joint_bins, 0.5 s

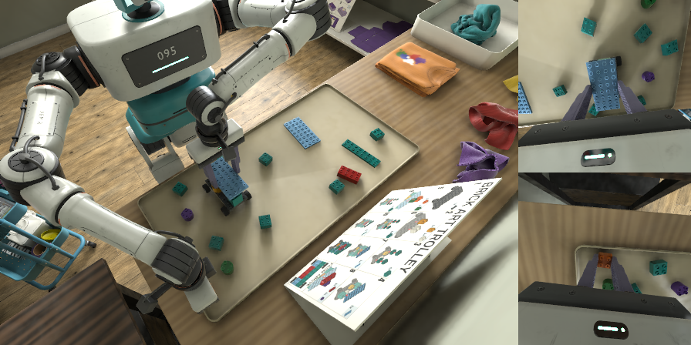R joints 95 23 -111 57 -76 78 -58, 601 -207 25, 0 0 -100, -100 0 0, 30. L joints 109 10 -104 99 108 -77 89, 390 -16 102, 0 0 -100, 7 -100 0, 63. Torso joints 260. Base. Camera 804 -149 761, -47 27 -84, 56 83 -5

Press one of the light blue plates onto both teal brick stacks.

128 128 128 128 128 128 128 0 125 123 127 124 126 130 129 105 128 128 128 128
